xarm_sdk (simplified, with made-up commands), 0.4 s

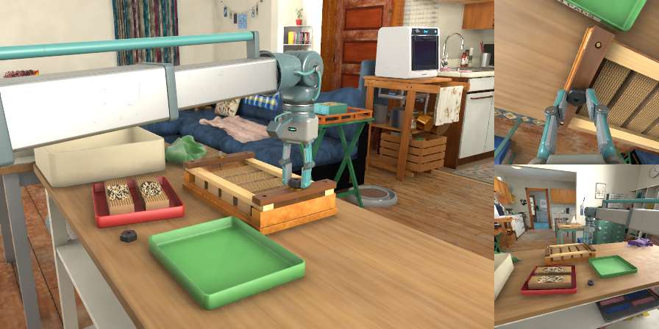R 905 170 902, 0 0 -100, -41 91 0, 31. Camera 332 -503 1179, 53 80 -27, 83 -55 0
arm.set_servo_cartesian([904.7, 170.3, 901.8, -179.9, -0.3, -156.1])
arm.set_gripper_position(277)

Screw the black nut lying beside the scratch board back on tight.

arm.set_servo_cartesian([904.7, 170.3, 901.8, -179.8, -0.2, -142.1])
arm.set_gripper_position(413)
